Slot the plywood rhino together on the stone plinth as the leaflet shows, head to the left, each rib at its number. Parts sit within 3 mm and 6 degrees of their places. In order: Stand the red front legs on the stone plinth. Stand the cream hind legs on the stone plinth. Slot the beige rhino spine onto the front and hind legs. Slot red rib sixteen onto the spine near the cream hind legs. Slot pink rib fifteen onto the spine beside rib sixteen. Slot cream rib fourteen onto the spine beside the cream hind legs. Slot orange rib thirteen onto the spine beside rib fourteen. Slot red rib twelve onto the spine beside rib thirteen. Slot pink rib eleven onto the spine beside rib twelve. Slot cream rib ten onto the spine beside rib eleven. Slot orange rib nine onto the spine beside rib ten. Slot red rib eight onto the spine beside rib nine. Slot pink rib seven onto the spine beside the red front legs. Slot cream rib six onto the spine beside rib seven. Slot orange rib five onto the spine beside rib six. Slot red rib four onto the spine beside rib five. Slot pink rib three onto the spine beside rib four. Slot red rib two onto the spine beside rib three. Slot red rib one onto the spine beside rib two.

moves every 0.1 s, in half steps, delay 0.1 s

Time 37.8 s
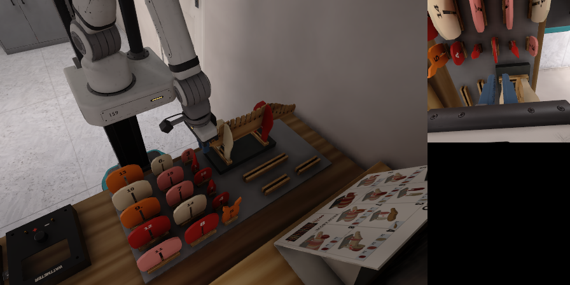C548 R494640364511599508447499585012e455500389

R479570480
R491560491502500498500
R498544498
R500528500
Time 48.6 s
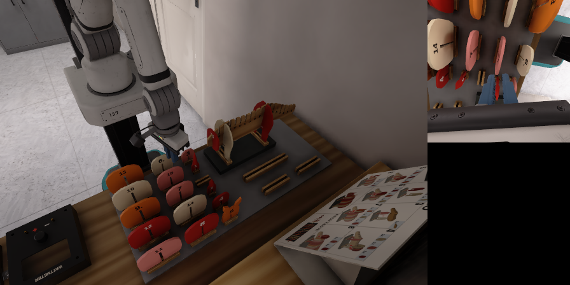C548 R470644359500600504426497568012e448500384

R474524485496532501500
R480522488496526501500
R489520493498516500500
R496518497
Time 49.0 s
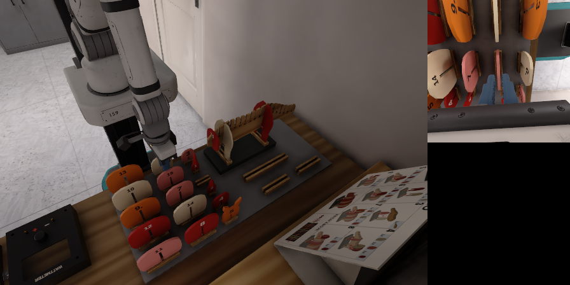C548 R465649356500600502443499582012e447502379

R498514500500502500500
R500506500
hold
hold
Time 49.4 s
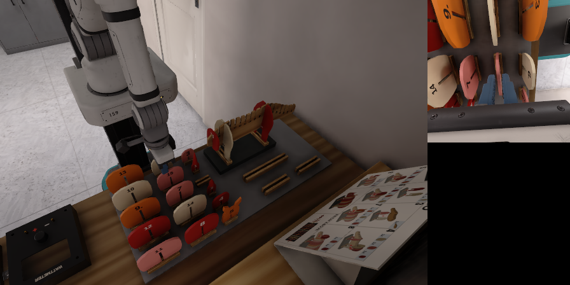C548 R464653356500600501447499585012e449505376

hold
R500506500498500500512
R500514500
R500522502
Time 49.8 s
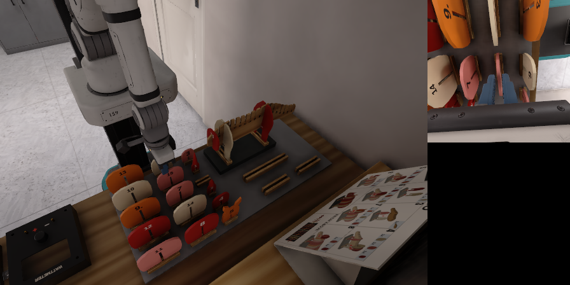C548 R464653356500600500447500585014e449505376

R500526500
R500528500
R500526500
R500518500
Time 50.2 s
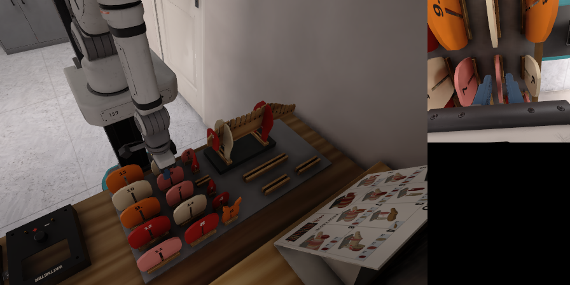C548 R464659356500600500447500585024e452509372

R500510500
hold
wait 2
R498500500500500500476
hold
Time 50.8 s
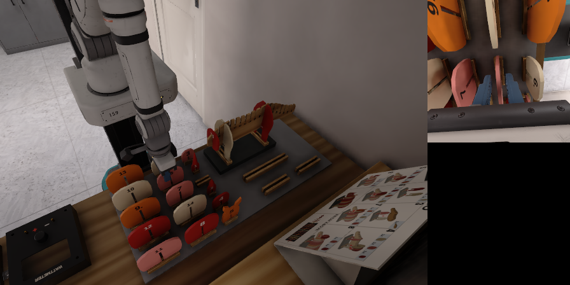C548 R464661356500600500447500585024e453511370

hold
hold
hold
hold
